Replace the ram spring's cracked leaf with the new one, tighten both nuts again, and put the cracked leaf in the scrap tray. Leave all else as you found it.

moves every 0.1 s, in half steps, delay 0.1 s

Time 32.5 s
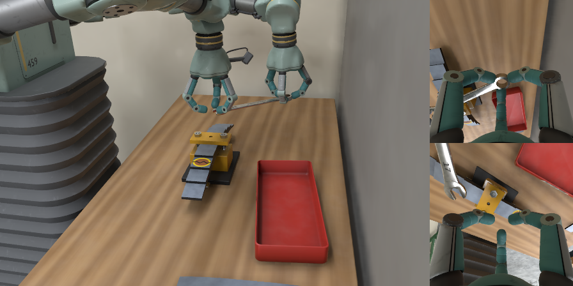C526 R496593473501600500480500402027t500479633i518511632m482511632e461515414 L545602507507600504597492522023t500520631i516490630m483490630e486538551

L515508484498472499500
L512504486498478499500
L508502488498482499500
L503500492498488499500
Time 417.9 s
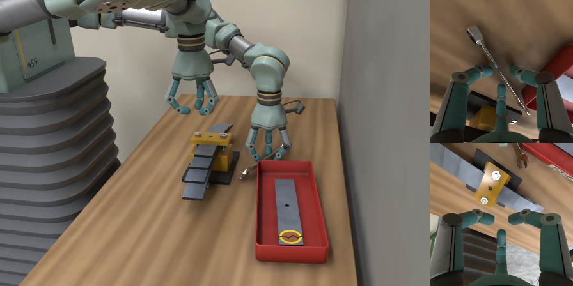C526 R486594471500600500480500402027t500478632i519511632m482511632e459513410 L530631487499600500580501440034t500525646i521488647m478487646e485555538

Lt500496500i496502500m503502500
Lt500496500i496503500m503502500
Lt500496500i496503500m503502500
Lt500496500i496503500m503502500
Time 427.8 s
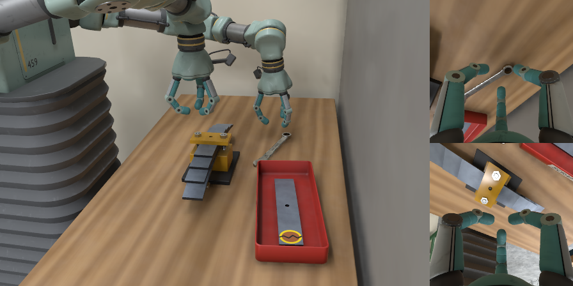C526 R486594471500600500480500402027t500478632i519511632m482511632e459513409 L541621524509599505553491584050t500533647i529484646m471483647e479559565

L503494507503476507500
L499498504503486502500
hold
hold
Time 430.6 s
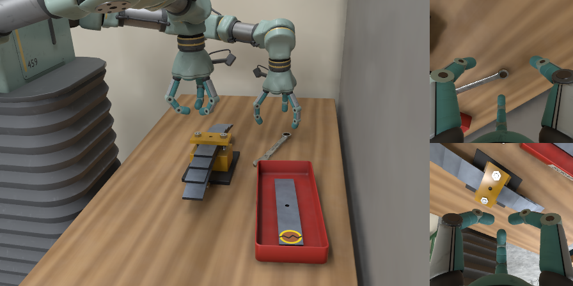C526 R486594471500600500480500402027t500478632i519511632m482511632e459513409 L542621526503600508537491592101t500562647i548472647m450471647e481558560

Lt500492500i490506498m510505500
Lt500491500i490506493m510506496
Lt500491500i490506490m510506492
Lt500492500i489506488m510506488
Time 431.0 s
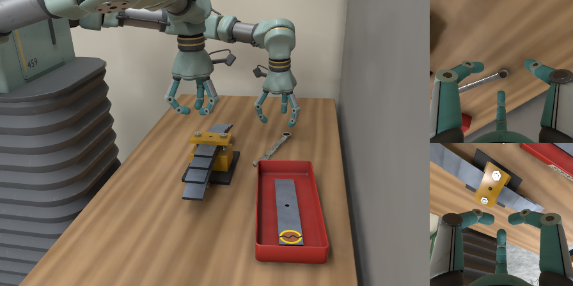C526 R486594471500600500480500402027t500478632i519511632m482511632e459513409 L542621526503600508537491592074t500552647i535480643m463478645e481558560

Lt500489494i491505492m510506489
Lt500488490i497502495m508505493
Lt500489488i498501498m503502497
Lt500489492m501501499
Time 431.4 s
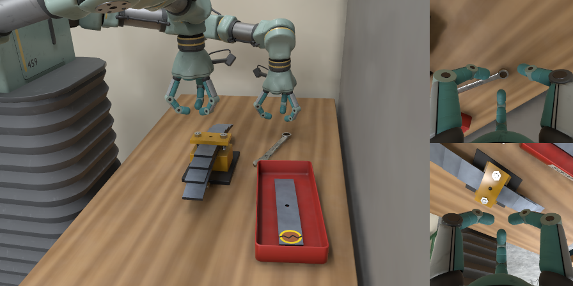C526 R486594471500600500480500402027t500478632i519511632m482511632e459513409 L542621526503600508537491592049t500537639i526485633m474485633e481558560

Lt500492499i493504497m506503497
Lt500504504i499501500m501501500
Lt500503501i500500501
Lt500499496m498499501
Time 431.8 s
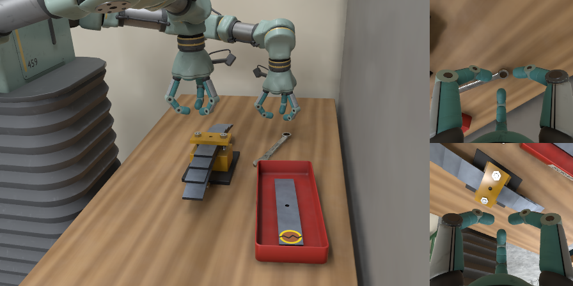C526 R486594471500600500480500402027t500478632i519511632m482511632e459513409 L542621526503600508537491592041t500533638i523487631m477487632e481558560

Lt500495495
Lt500495497
Lt500497498i493504496m507504496
Lt500499500i500499500m500499500
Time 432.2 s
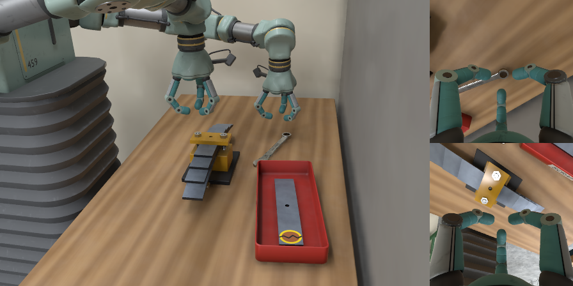C526 R486594471500600500480500402027t500478632i519511632m482511632e459513409 L542621526503600508537491592040t500529633i524486633m476486632e481558560

Li501499501m499499501
hold
hold
L503496495500506500500i501500500
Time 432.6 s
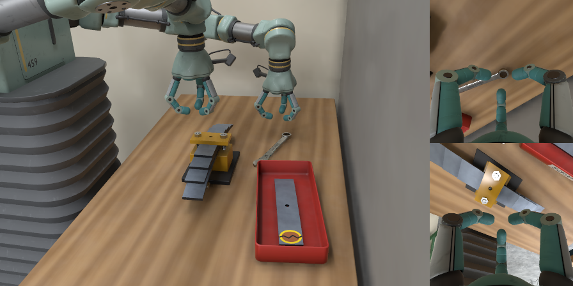C526 R486594471500600500480500402027t500478632i519511632m482511632e459513409 L542621526503600508537491592040t500528633i524486633m476486633e481558560

L511496490500512500500
L517496485500520500500
L521496483501522498500
L517496485499520497500
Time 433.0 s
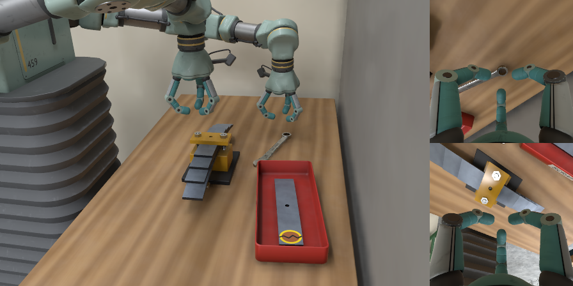C526 R486594471500600500480500402027t500478632i519511632m482511632e459513409 L545621525503600508545491589040t500528633i524486633m476486633e482557557

L511496490
L503496495500506500500
hold
L497496498500502500500
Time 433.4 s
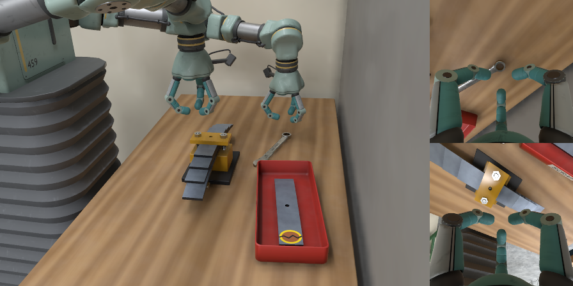C526 R486594471500600500480500402027t500478632i519511632m482511632e459513409 L547621523504600508551491586040t500528633i524486633m476486633e483556554

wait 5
L494498498
hold
hold
hold
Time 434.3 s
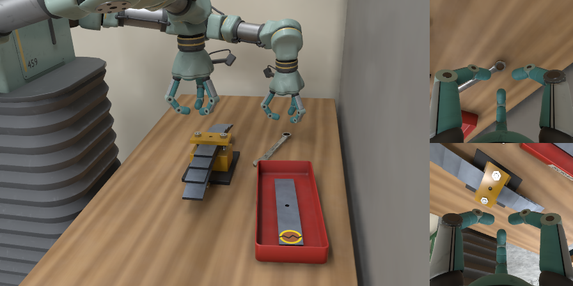C526 R486594471500600500480500402027t500478632i519511632m482511632e459513409 L547621523505600507551491585040t500528633i524486633m476486633e483557554

L497508498
L497522498
L497542498
L498554499
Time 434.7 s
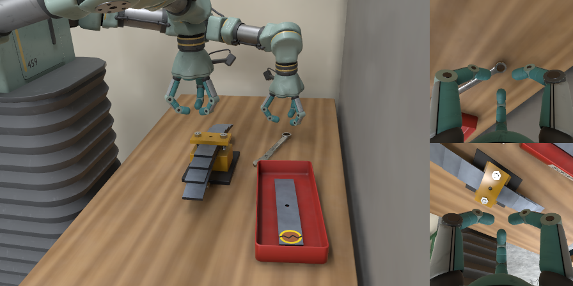C526 R486594471500600500480500402027t500478632i519511632m482511632e459513409 L547624523504600507552491585040t500528633i524486633m476486633e483558553

L496556499
L496548499
L496530499
L496516499
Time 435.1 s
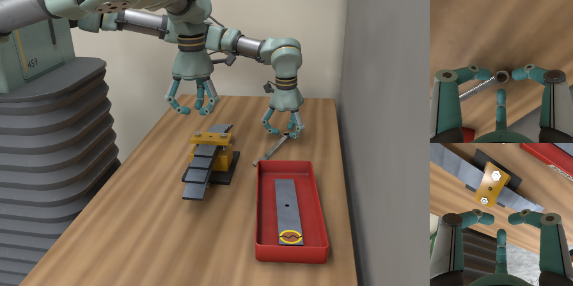C526 R486594471500600500480500402027t500478632i519511632m482511632e459513409 L547634523504600507551491585040t500528633i524486633m476486633e482563551

L497504498
hold
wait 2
L496498499
L496500499
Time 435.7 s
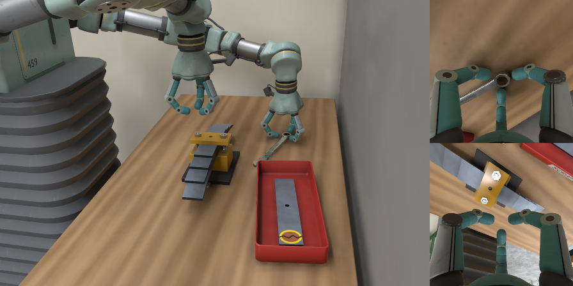C526 R486594471500600500480500402027t500478632i519511632m482511632e459513409 L547635523505600507551491585040t500528633i524486633m476486633e482564550

L496504499
L497504498500498500500
L497506498
L496496499500500500500
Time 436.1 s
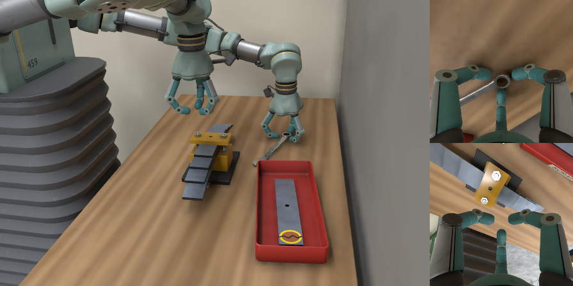C526 R486594471500600500480500402027t500478632i519511632m482511632e459513409 L547636523504600507551491585040t500528633i524486632m476486632e482565549

hold
Li500499501
hold
Lm499500501
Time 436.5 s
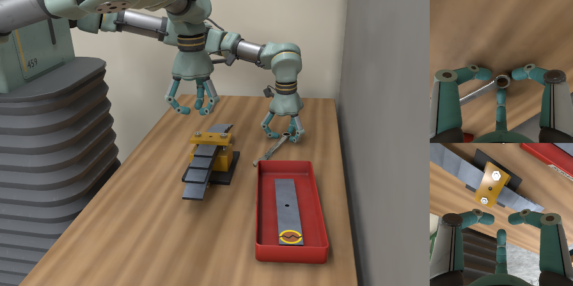C526 R486594471500600500480500402027t500478632i519511632m482511632e459513410 L547636523504600507551492585040t500528633i524486632m476486632e482565549

hold
L497498498t500498500i499500500m501501500
L495500497t500496498i496502498m504502498
L495502497t500493497i491505496m509505496
L495502497t500489494i485509491m515509491
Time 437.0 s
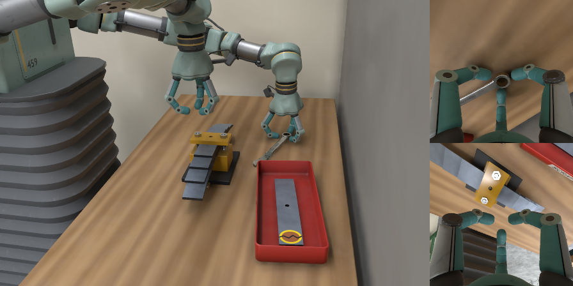C526 R486594471500600500480500402027t500478632i519511632m482511632e459513410 L547636523504600507551492585037t500526632i523486632m477487632e482565549

Lt500486492i482511487m518511487
Lt500488494i486508490m514508490
Lt500487494i485509490m515509490
hold
hold
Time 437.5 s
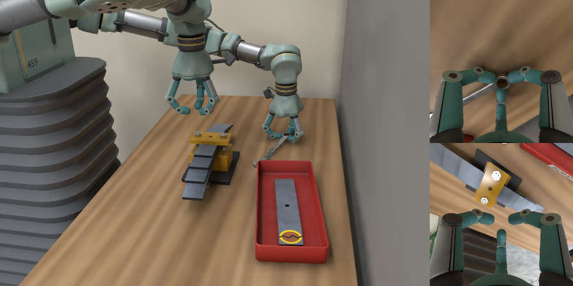C526 R486594471500600500480500402027t500478632i519511632m482511632e459513409 L547637522504600507551492585024t500520630i517490629m484490630e482565549

Li484509489
hold
hold
L496490499
L496480499
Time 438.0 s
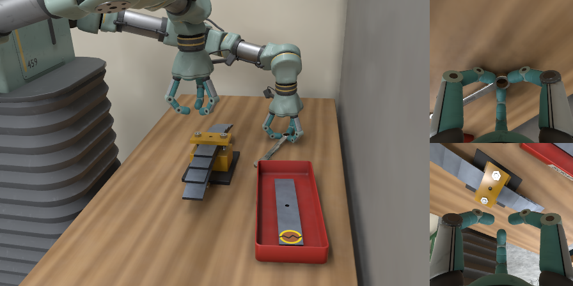C526 R486594471500600500480500402027t500478632i519511632m482511632e459513409 L547637522504600507551492585023t500520631i516490630m484490630e482565549

L496464499
L496450499m516509488
L496438499
L493426500500498500500
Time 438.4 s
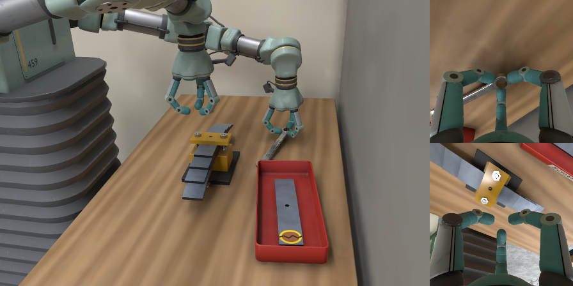C526 R486594471500600500480500402027t500478632i519511632m482511632e459513410 L547631523505600507551491585023t500520630i516489630m483490631e482563551

L486416500i485511488m517510487
L476408504500496500500
L461404508500494500500
L450404510500492500500
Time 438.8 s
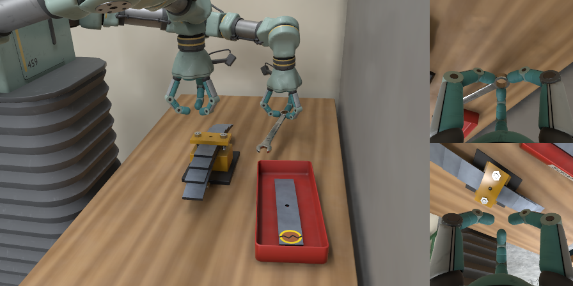C526 R486594471500600500480500402027t500478632i519511632m482511632e459513409 L545617523505600508550491586023t500520631i516489631m484490631e483555556

L436412513499492502500
L428424515499490502500
L416444519499488502500
L408462521501486503500
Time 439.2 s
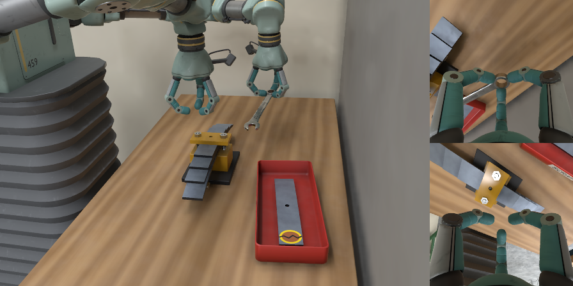C526 R486594471500600500480500402027t500478632i519511632m482511632e459513409 L534603526505600508545491589023t500520631i516489631m484490631e480547568

L398478524501484503500
L395488525499484502500i485512487m517509487
L398496524499484502500
L408498521499486502500
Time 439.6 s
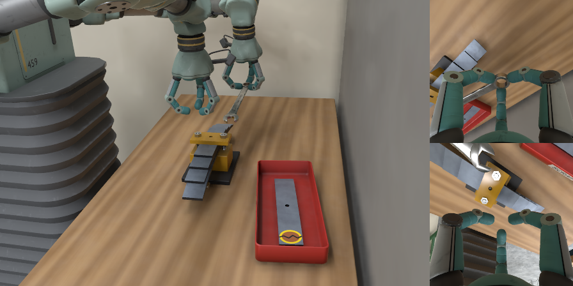C526 R486594471500600500480500402027t500478632i519511632m482511632e459513409 L517599530504600509536491593023t500520631i516489631m484490631e474546580

L422504516499488502500
L436510513500490500500
L451516509500492500500
L463518505
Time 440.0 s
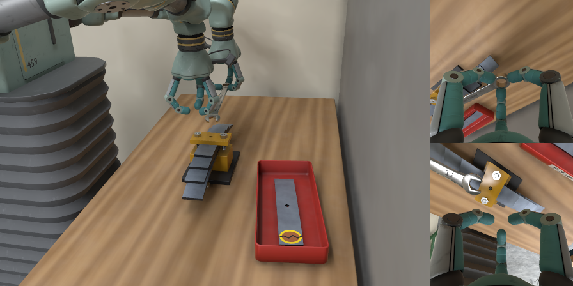C526 R486594471500600500480500402027t500478632i519511632m482511632e459513409 L503601534503600509529490595023t500520631i516489631m484490630e469548589

L476514504499496502500
L484510502
L490504501
hold
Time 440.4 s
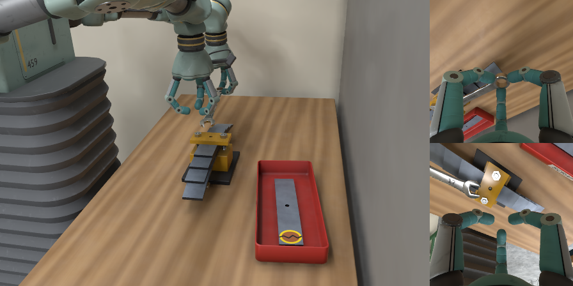C526 R486594471500600500480500402027t500478632i519511632m482511632e459514409 L500604534502600509527491596023t500520631i516489631m484490630e466551591

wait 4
L499496497
hold
hold
Li485513486m517508487
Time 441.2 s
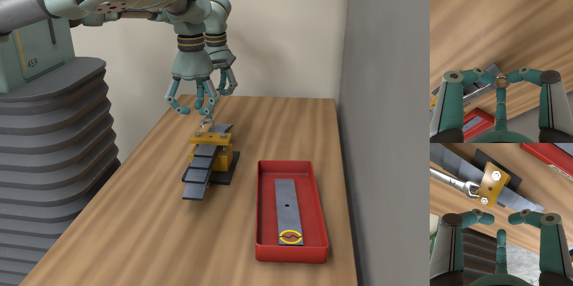C526 R486594471500600500480500402027t500478632i519511632m482511632e459514409 L499604534502600509527491596023t500520631i516489631m484490630e466551591

hold
hold
L497496498500502500500
L497500498500506500500
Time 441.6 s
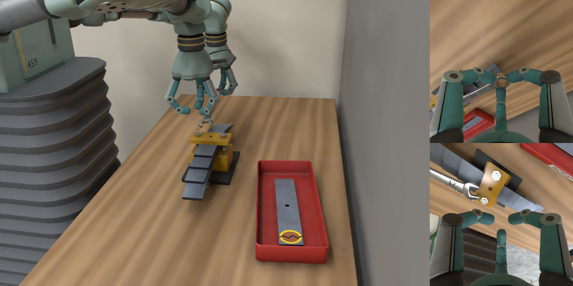C526 R486594471500600500480500402027t500478632i519511632m482511632e459514409 L499604534502600509527491596023t500520631i517490631m484490630e466551591

L497502498499510502500
L497508498497512501500
L497512498497510501500
L497516498498508499500
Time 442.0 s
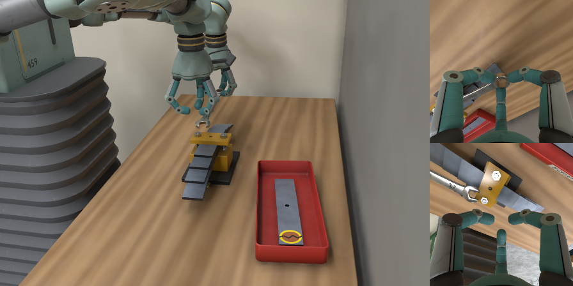C526 R486594471500600500480500402027t500478632i519511632m482511632e459514409 L499605534502600509532491594023t500520631i517490631m484490630e466551591

L498516499500504500500
L497512501
hold
L497500498
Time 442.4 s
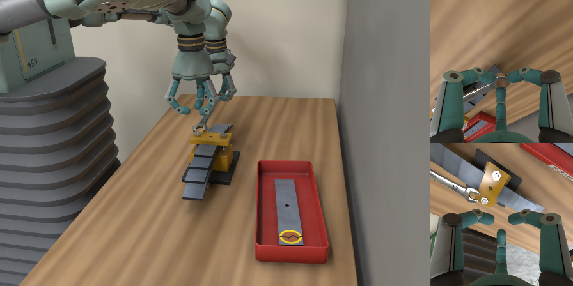C526 R486594471500600500480500402027t500478632i519511632m482511632e459514409 L499609534502600509535491593023t500520631i517490631m484490630e466553591

hold
L497496498
hold
hold
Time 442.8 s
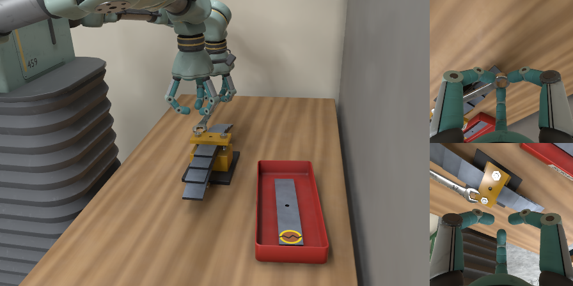C526 R486594471500600500480500402027t500478632i519511632m482511632e459514409 L499609534502600509535491593023t500520631i517490631m484490630e466553591

hold
hold
hold
hold
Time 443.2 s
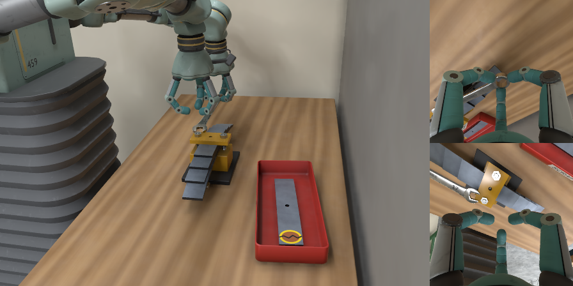C526 R486594471500600500480500402027t500478632i519511632m482511632e459514409 L499609534502600509535491593023t500520631i517490631m484490630e466553591

hold
hold
hold
L497496498
L492496497500498500500
